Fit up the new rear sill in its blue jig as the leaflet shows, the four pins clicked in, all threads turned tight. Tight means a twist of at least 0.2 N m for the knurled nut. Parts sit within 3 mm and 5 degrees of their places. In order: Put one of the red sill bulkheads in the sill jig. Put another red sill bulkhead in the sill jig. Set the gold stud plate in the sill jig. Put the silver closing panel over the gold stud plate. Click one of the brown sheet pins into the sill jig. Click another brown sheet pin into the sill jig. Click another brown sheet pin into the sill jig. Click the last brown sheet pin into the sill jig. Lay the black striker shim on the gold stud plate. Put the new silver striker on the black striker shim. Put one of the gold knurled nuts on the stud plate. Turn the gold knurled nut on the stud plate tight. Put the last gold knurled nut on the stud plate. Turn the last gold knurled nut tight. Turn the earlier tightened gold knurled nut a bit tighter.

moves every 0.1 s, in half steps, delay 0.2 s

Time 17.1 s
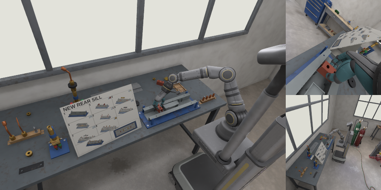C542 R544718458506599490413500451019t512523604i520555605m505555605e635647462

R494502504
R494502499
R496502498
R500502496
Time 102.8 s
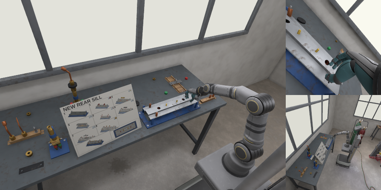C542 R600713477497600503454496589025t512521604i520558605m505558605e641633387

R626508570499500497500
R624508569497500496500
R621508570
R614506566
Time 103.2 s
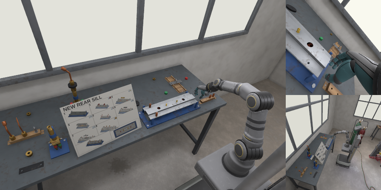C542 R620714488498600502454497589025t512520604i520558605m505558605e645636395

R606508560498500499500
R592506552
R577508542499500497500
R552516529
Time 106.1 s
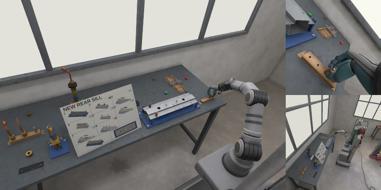C542 R650728505500600500454500589013t513525604i520551605m505551605e656648412

Rt500499500i500494500m500495500
Rt500503499i499498499m500499499
Rt501510497i498497498m500497498
Rt502516495i498496497m500496497
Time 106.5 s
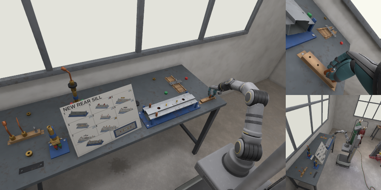C542 R650728505500600500454500589008t512525605i521546606m505547606e656648412

Rt502516495i499494497m500495497
Ri499492497m500493496
Rt501513496i498492497
hold
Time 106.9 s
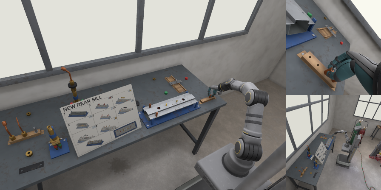C542 R650728505500600500454500589006t513528604i520547605m505547605e656648412

Rm499493497
hold
hold
R496478500
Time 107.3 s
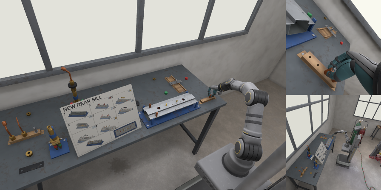C542 R650728505500600500454500589006t513528604i520546605m505547605e656648412

R488456498
R457440496
R424440490
R392444487
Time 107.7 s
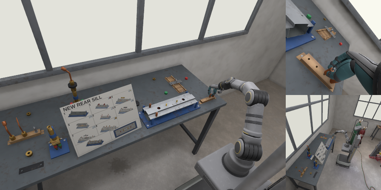C542 R649724504500600500454500589006t513528604i520546605m505547605e656647411

R376448483503498499500
R367450483
R363450481
R361450482502500501500
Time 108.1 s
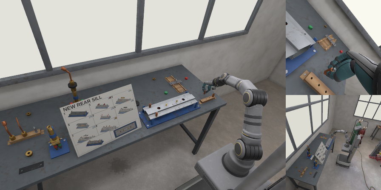C542 R633715502500600501454499589006t513528604i520546605m505547605e649643407

R365452482
R370458482504500502500
R382470484
R407498488
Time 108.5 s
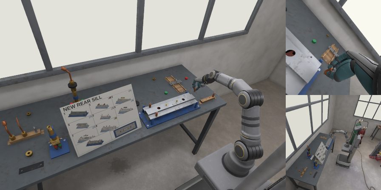C542 R611707499500600502453498588006t513528604i520546605m505547605e641641403

R437526492
R466544496
R485544499
R496530500
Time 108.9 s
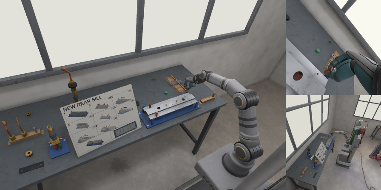C542 R596707497500600503453497588006t513528604i520546605m505547605e635641402

R500518500
hold
hold
hold
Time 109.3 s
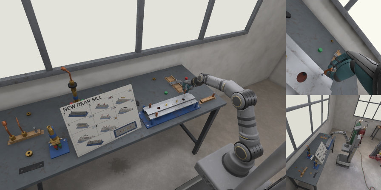C542 R595712497500600503453497588006t513528604i520546605m505547605e633642403

R502498501t500513496i499493498
hold
hold
R502498501
R502498501
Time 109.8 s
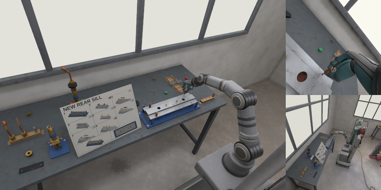C542 R595712497500600503453497588006t513528604i521546606m505547605e634642403

hold
R502498501
R502498501501500498500
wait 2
R500504500499500502500
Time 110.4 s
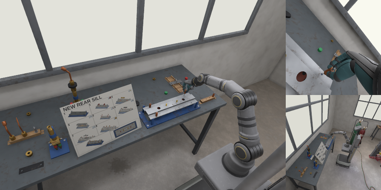C542 R595712497500600503453497588005t512528604i521546606m505547605e634642403

R503506499499500506500
R503510499
R503508499
R500508500
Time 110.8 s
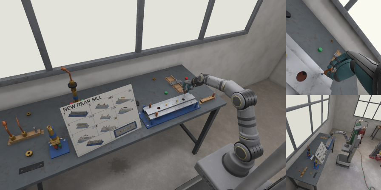C542 R595713497499600503453497588005t512528604i521546606m505547605e634642403

R500508500
R500508500
R500508500
R502508501
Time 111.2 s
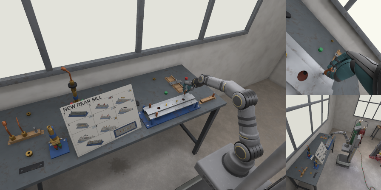C542 R595714497498600503453496588005t512528604i521546606m505547605e634642404

R502508501
hold
hold
hold
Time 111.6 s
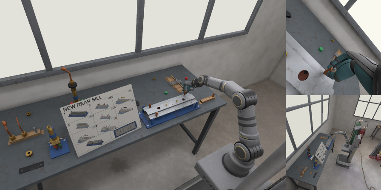C542 R596715497498600503453496588005t512528604i521546606m505547605e634642404

R499508502t502518493i497491496m500491495
R499512502t502519492m500490495
R499514502
R500516500
R498518499
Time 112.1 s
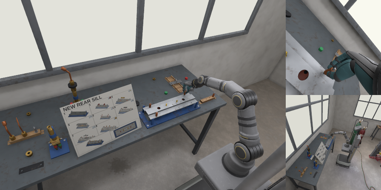C542 R596715497497600503453496588005t512529604i520546605m506547605e634643404

R498518499
R498518499
R498520499
R501522498
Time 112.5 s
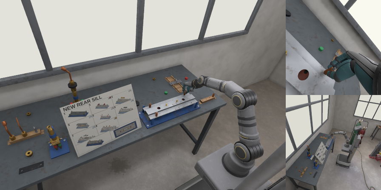C542 R596716498497600504453495588005t513529603i520547605m506547605e634643404

R501524498
R501526498
R498528499
Rt502518493i498489495
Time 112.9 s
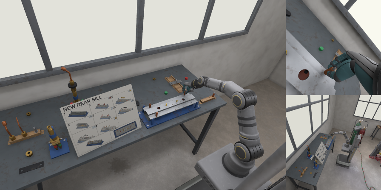C542 R596717497497600504453495588005t513530603i520547605m506548605e634643405

hold
hold
R501512498498500499500t502514495i497493497m499492496
R499500497t501505499i499498500m499497499
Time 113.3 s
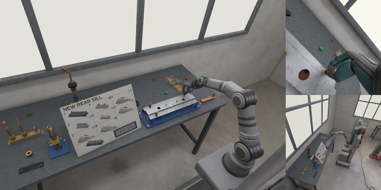C542 R596717498497600505453495588004t513530603i521546605m506547605e634643405

R501488498497500496500t500499500i500501500m500501500
R500476500496500495500t500499500i500501500m500501500
R501468503494500495500t500498500i500502500m501502500
R501466503493500496500t500498500i500502500m500502500
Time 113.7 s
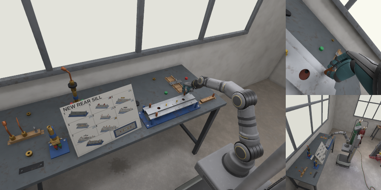C542 R596717497498600504453495588007t513528604i521547606m506548605e634643404

R502476501t500495500i500507500m500507500
Rt500494501i499508500
Rt500497501i499506500
hold
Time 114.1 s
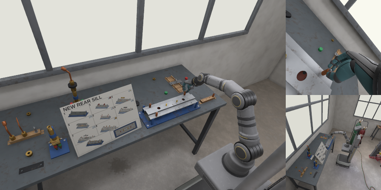C542 R596712497500600500453500588013t513526604i521550606m506551605e634643404

Rm499501500
hold
hold
R500500500
R498502499
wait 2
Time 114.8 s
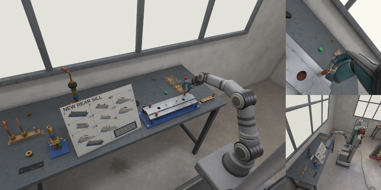C542 R596711497500600500453500588021t513522605i520556606m505557605e634643404

hold
R500504504t500503500i500496500m500497500
R499508506t500506500i500494500m500495500
R499508506m500495500
Rt500505500i500494500m500495500
